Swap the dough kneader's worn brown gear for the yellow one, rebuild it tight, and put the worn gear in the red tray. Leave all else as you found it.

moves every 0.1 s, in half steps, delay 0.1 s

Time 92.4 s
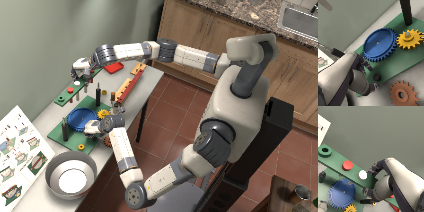C547 R454729480498600502410497544035t516521624i524572625m508572625r490543556l478542551e543700518 L473795453500600500590500456017t516476624i515430625m506457574r490460566l479461559e529759367

L503526499t500491499i501508499m500500499r500500499
Lt499501501i499499501m500500501r500499500l500500501
L502504501t501491498i501508498m500500499r500499499l500500499
L500500500t500504501i499496501m500500501r500500501l500500501
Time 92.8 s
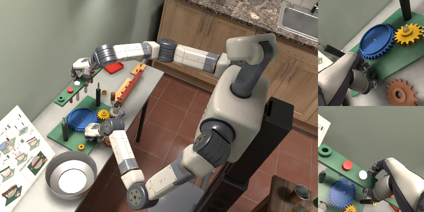C547 R454729480498600502410497544035t516521624i524572625m508572625r490543556l478542551e543700518 L473798453500600500590500456011t515471624i516434625m506457574r490459565l478461559e530759367

Lt500498501i500502501
Lt500498500i500502500l501500500
Lt501483495i502515495m500500498r500500497l501500498
Lt502471489i504527489m500500497
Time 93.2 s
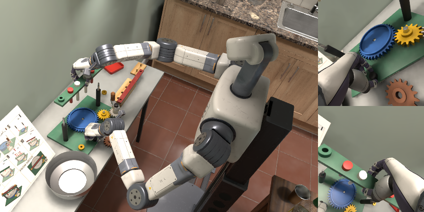C547 R454729480498600502410497544035t516521624i524572625m508572625r490543556l478542551e543700518 L473798453500600500590500456007t516469624i516437625m506457574r490460566l479461559e530759367

Lt503471488i505528488m500500497r500500497l500500497
Lm500500497r500500497
Lt506473489m500500497r500500497l501500498
Lm500500497r500500497l501499498
